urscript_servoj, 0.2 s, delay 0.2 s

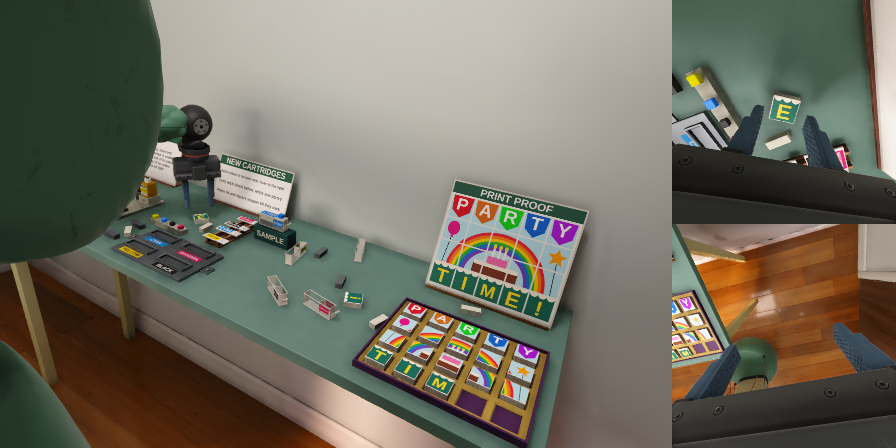R joints 119 68 -95 99 -76 109 -147, 697 -506 294, 0 0 -100, 0 -100 0, 110. L joints 112 68 -115 87 98 -85 73, 787 620 51, 0 0 -100, 83 -56 0, 47. Torso joints 453. Base. Camera 56 -213 511, 79 45 -42, 52 -85 7
servoj([2.0729, 1.1944, -1.6587, 1.7361, -1.3202, 1.9058, -2.5646]) # right
rq_move(0) # right
servoj([1.9555, 1.1904, -2.0065, 1.5258, 1.7135, -1.4908, 1.2756]) # left
rq_move(145) # left
set_torso([0.453])
set_base([0.000, 0.000, 0.0000])

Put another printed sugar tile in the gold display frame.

servoj([1.9466, 1.1893, -2.0065, 1.5267, 1.7115, -1.4826, 1.2732]) # left
set_base([0.000, 0.000, -0.0005])
